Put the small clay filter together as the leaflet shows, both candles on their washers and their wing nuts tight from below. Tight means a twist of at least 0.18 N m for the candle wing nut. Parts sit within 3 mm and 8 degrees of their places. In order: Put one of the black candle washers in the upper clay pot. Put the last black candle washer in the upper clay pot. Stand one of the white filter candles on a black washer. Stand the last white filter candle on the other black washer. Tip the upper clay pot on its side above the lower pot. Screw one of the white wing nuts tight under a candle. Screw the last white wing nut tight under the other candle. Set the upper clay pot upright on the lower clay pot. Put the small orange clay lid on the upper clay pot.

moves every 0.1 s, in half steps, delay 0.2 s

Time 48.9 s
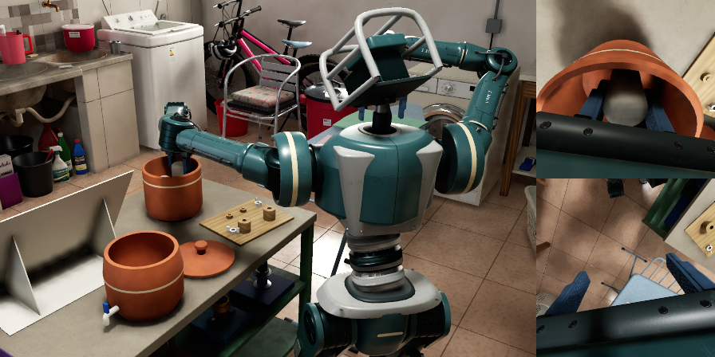C524 R582625641500600500401500485110e654584627 L426684667500600500583500445049e439622594

L500508500
L500508500
L500508500
L500510500
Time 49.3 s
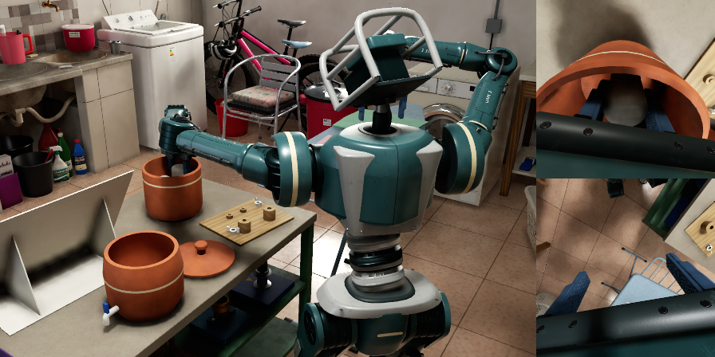C524 R582625641500600500401500485110e654584627 L426686667500600500583500445049e439622594

L500510500
L502510500
L500508500
L500508500
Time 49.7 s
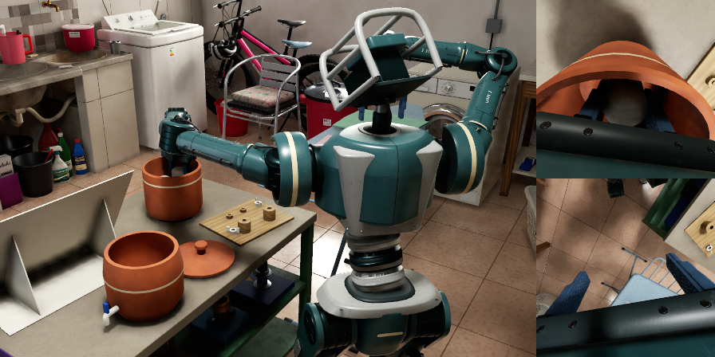C524 R582625641500600500401500485110e654584627 L427689667500600500583500445049e439623594

L500508500
hold
L500500500
hold
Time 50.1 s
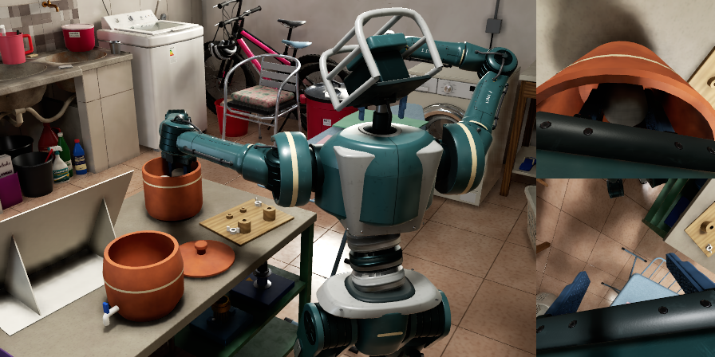C524 R582625640500600500401500485110e654584627 L426690667499600500584501445049e439624595

hold
hold
hold
hold
L500500500500500500516
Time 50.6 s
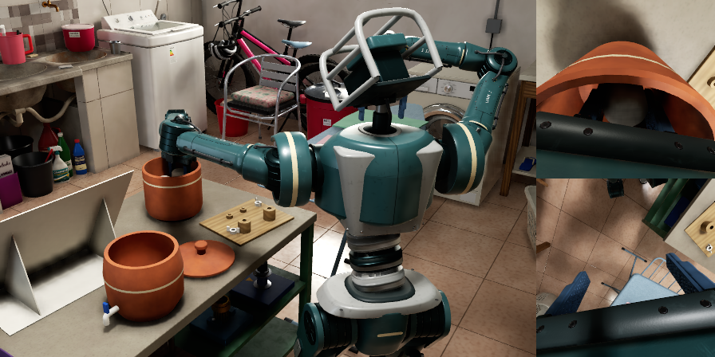C524 R582625641500600500401500485110e654584627 L426690667500600500583500445049e439624595

hold
hold
hold
hold
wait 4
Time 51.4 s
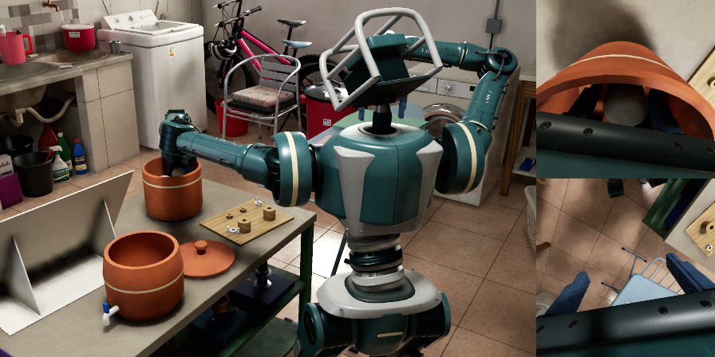C524 R582625641500600500401500485110e654584627 L426690667500600500583500445065e439624595

L502486500
L502466500
L500440500
L500420500500500500489
L508414488
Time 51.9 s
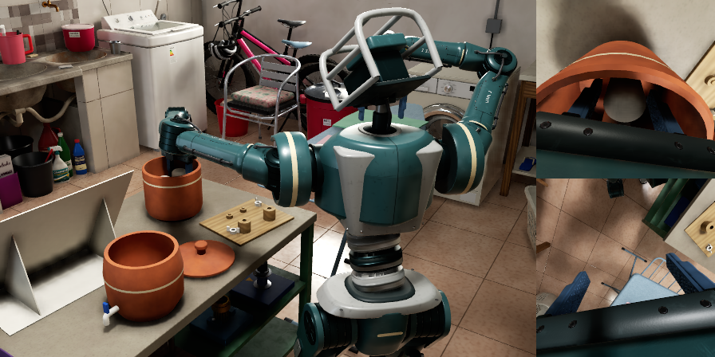C524 R582625641500600500401500485110e654584627 L427685667500600500583500445065e439621594

L520420471500500500476
L537446445
L552474421
L552494421500498498500
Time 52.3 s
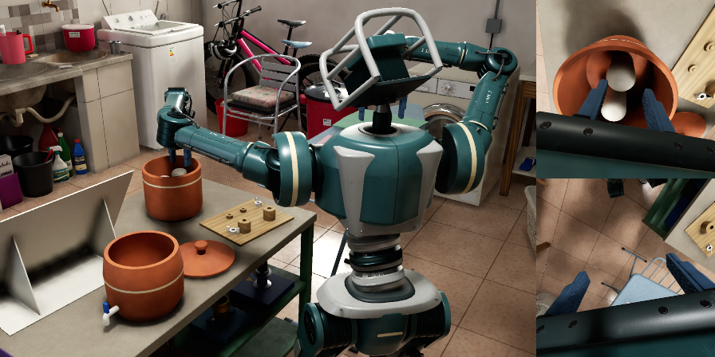C524 R582625641500600500401500485110e654584627 L430668663500600501583501445041e436616586

L543502435
L527504463
L512502487
hold
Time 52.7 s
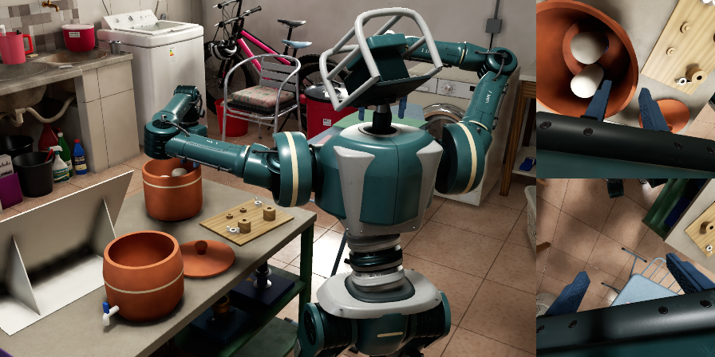C524 R582625640500600500401500485110e654584627 L440666648500600501584501446040e432619574

hold
L500516500498500500500
L500536500
L500556500498500500500e500504500
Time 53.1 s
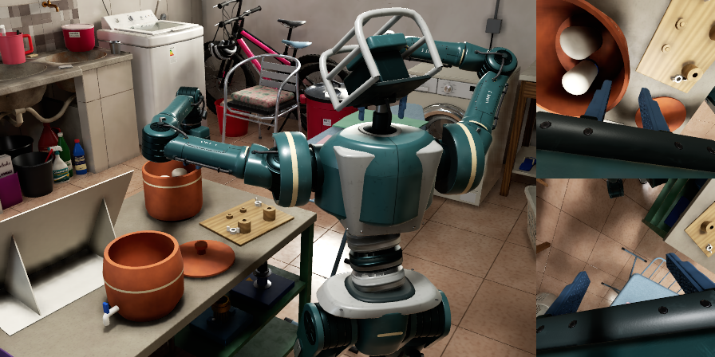C524 R582625640500600500401500485110e654584627 L440666647500600501584500446040e432619574

L500570500
L500574500
L500574498
L500558498
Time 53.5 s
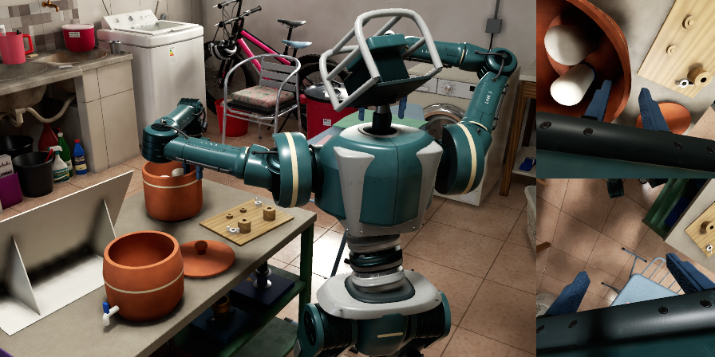C524 R582625640500600500401500485110e654585627 L440679647500600499584500446040e432621574

L500540498
L500518500
hold
hold
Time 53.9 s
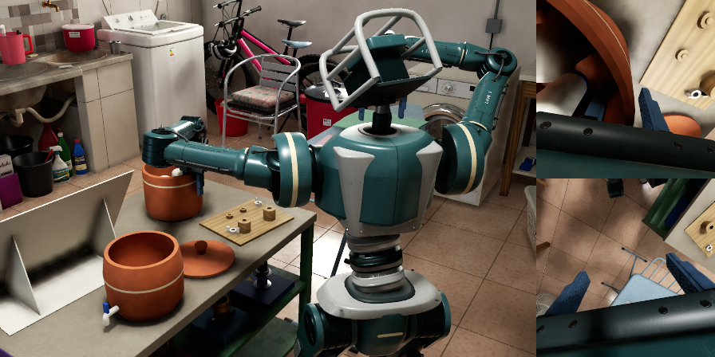C524 R582625641500600500401500485110e654585627 L440690647500600499584500446040e431624575

L500500500500500500460
hold
hold
hold
hold
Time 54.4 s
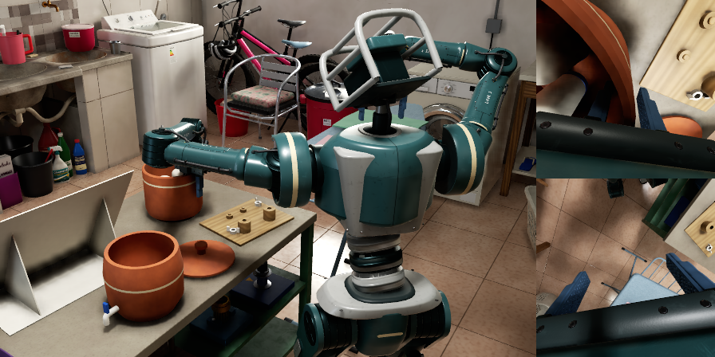C524 R582625641500600500401500485110e654585627 L440690647500600499584500446026e431624575

hold
hold
hold
hold
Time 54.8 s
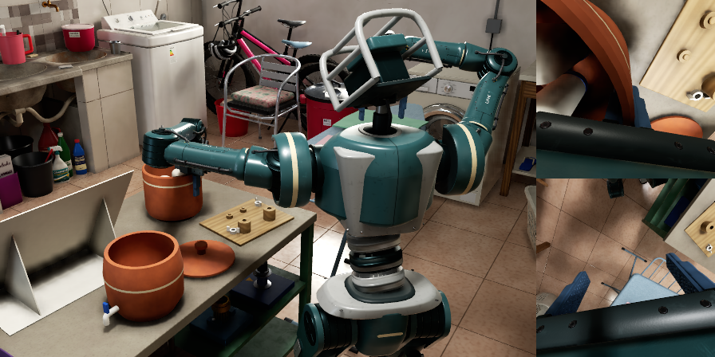C524 R582625640500600500401500485110e654585627 L440690647499600500584500446009e431624575

hold
R519510514500504500492 L500480502
R541522530500508500477 L507458503
R569536544500514500500 L532434507500492500500
R590544554500518500475e564544486 L560418511506486507500
R599548560500520500500e563544480 L579404515511484512500
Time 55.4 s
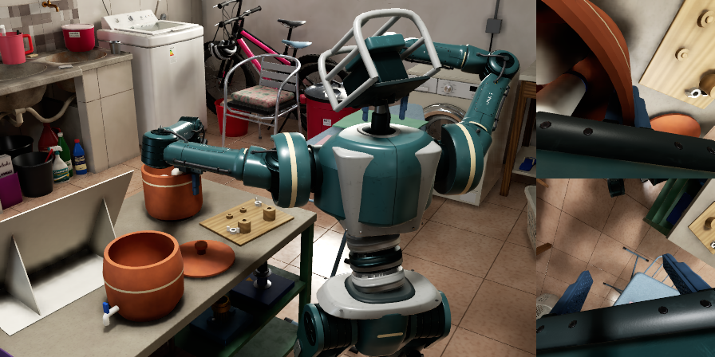C524 R587628645500600500401500489092e661590627 L441688646504600496584494447009e432623576

R598548562500520500478e557548479 L587416514509484512500
R598550564502520500500e551550479 L589432513506484511500
R596550565502520500479e545548480 L590444511506484511500
R596548563502518500500e535540482 L592442510508484510500
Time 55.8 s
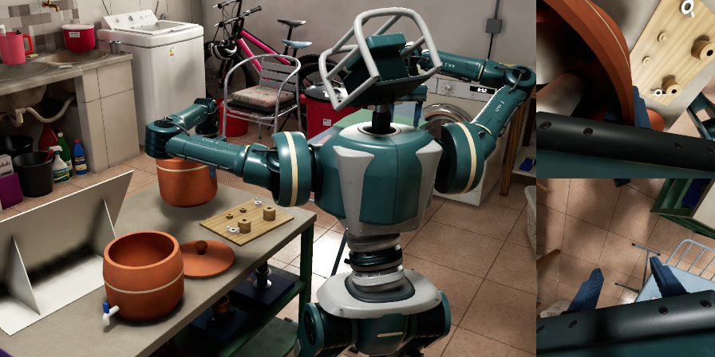C524 R607639658500600499400500504058e673600622 L458673649504600496591495458009e434617581

R598548562502518500486 L592442508506482511500
R596548563502520500500 L590444509505482511500
R596550565500520500500 L592444510505484511500
R596550565502520500500 L592444510505484511500e544454552
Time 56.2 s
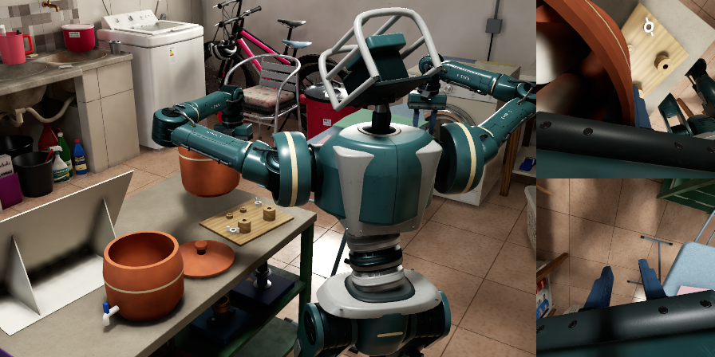C524 R628649672500600500402500518034e680609619 L478664651505600497596494472009e439611589

R596548565502520500500 L590444511505484511500e550450552
R598548564502520500500 L590444509505482513500e556448551
R594546563502518498500 L590446509503482514500e562450550
R575538551502516498500 L590446509503482512500e568452549
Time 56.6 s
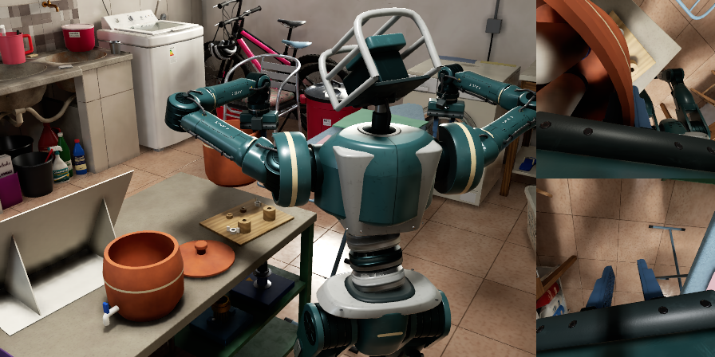C524 R648660686499600499405500532034e681614620 L498655653505600498599495485009e448603600

R553526537502512500500 L590444509503484512500e573450545
R529512520 L590444507503484512500e579450542
L590444507503482512500e584450539
L590446509503482512500e587454534
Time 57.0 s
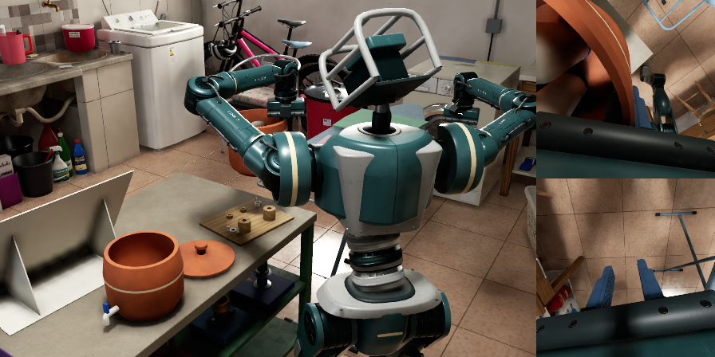C524 R662668696500600499409500542034e679615623 L518646655505600499600495499009e461596609

L586446508501482512500e592456529
R500500500 L571454505501486512500e580464519
L550462503500490510500e562472513
L523476501500496510500e540482506
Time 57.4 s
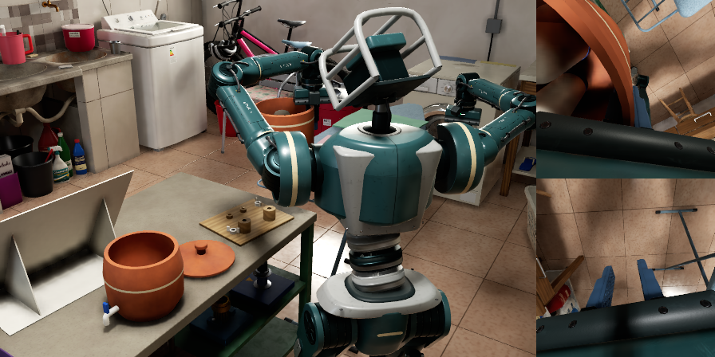C524 R663668696500600500409500542034e679615623 L535638657505600499599495511009e473590614

Le525488501
hold
L495488497499500515500
L497488497498500519500
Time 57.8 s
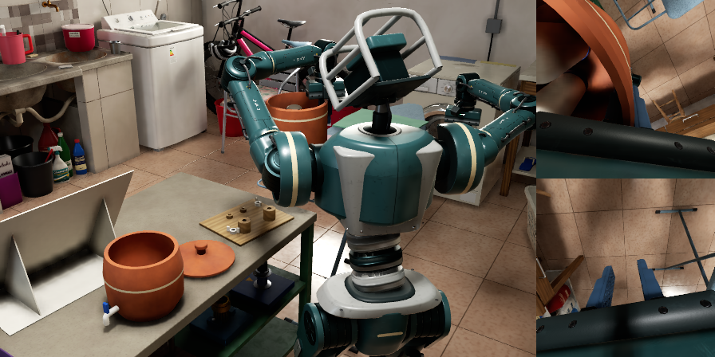C524 R663668696500600500409500542034e679616623 L542634658505600500599495516009e479588616

L497488497498500519500
hold
L495488497499500515500
hold
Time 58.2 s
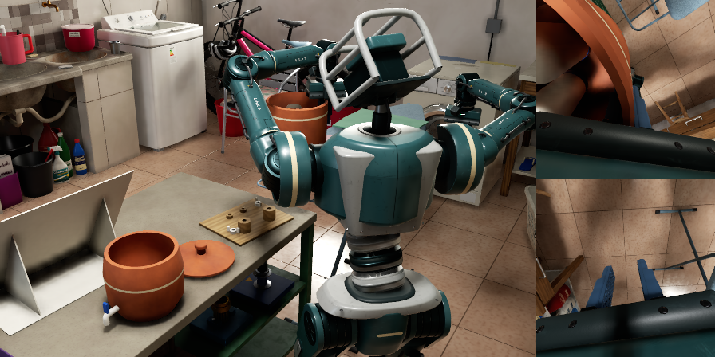C524 R663668696500600500409500542034e679616623 L542634658502600500599498516009e481587616

R501498496
hold
hold
L497486497497500513500
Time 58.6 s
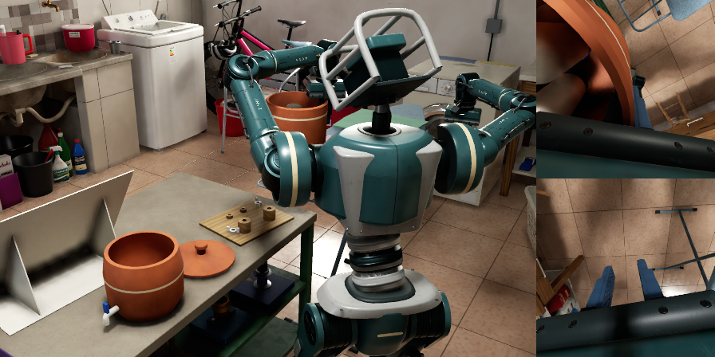C524 R663668696500600500409500542034e679616623 L542634658501600500599499516009e481587616

hold
hold
B499502504
B495507515
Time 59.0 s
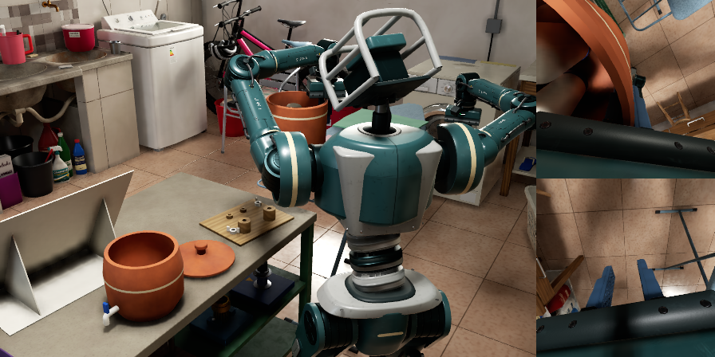C524 R663668696500600500409500542034e679616623 L542634658500600499599500516009e481587616

L495488497 B490514531
B484521547
B480526559
L494488493499500513500 B477530567
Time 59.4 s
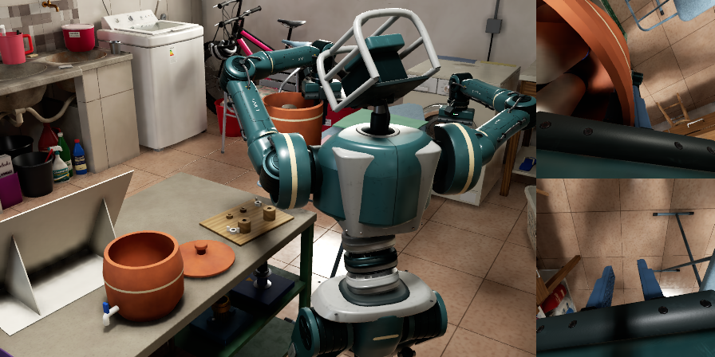C524 R651668698499600500407500536034e669616627 L533634653501600499598500522009e472587604

L497486495499500513500 B476531570
L499486496499500513500 B476530569
B478528564
L503488495497500513500 B482524554
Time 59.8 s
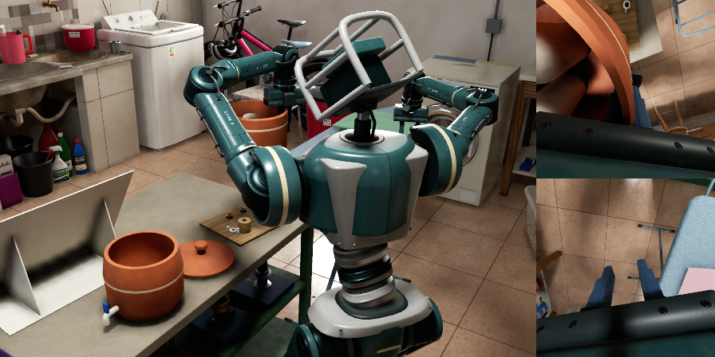C524 R614668700500600499402500520034e648616633 L506634635501600499592500538009e457587580

B487518541
B492511525
L502486502 B497504510
B499504509
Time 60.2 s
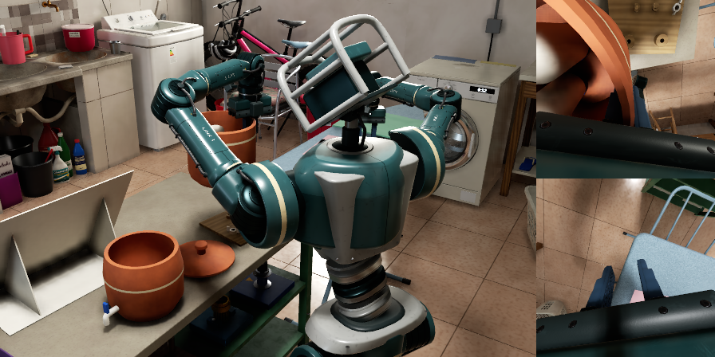C524 R579667696500600500400500502034e623615636 L483634612500600500584500554009e444587549

B499510519
B496519534
B494525545
B492530554
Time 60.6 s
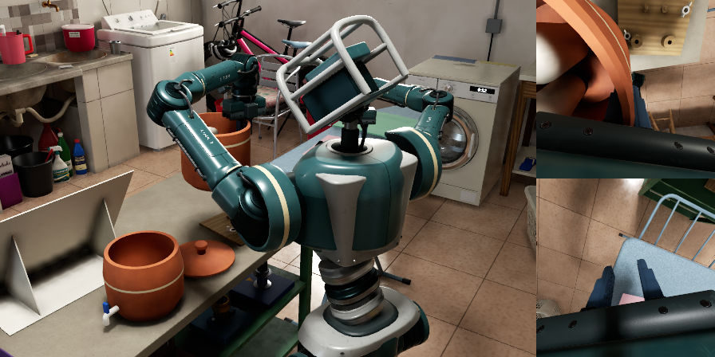C524 R570668696500600499400500498034e614616637 L479634609500600500582500557009e440587541

L499488494494500511500 B492533559
B492534561
L499486494492500510500 B492533561
B492530557
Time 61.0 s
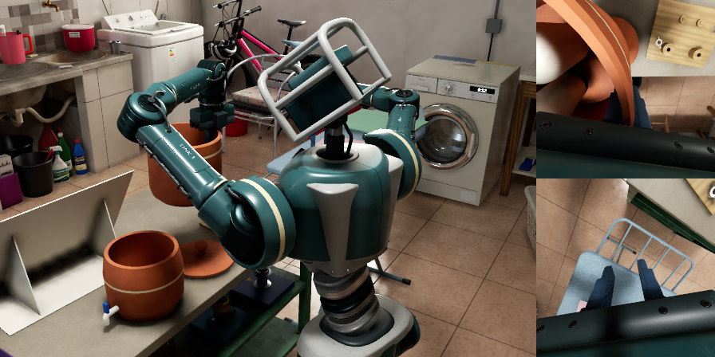C524 R533668687500600499402500482034e585616636 L457634586500600501571500570009e430587512

B493527550
B495522540
L502488500492500508500 B496516529
B498508517
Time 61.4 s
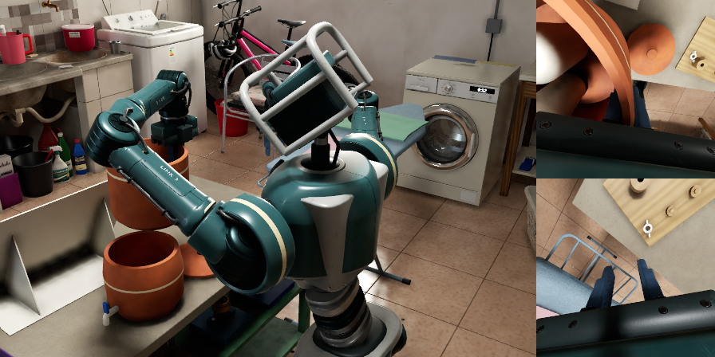C524 R498668672500600500406500466034e560616632 L439634560500600500559500581009e426587486

hold
hold
hold
hold
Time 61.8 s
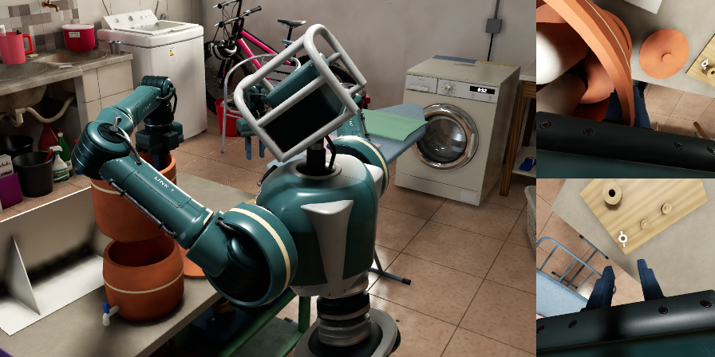C524 R490668668500600500408500462034e555616631 L436634553500600501555500583009e425587481

L498488492489500506500
hold
L502488498489500506500
hold
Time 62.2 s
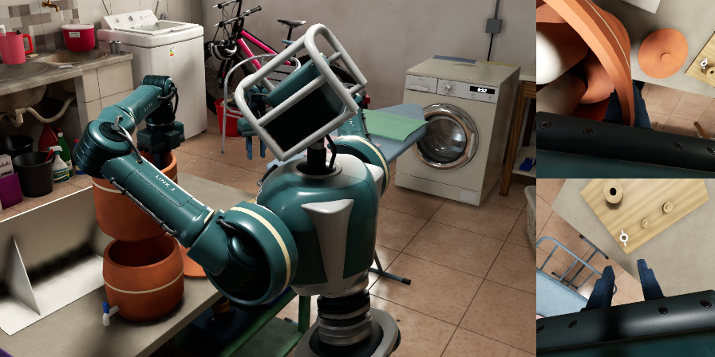C524 R490668668500600500408500462034e555616631 L436634554500600500555500583009e425587481

L501486496489500506500
hold
R502508500 L502488500492500508500
R502526500
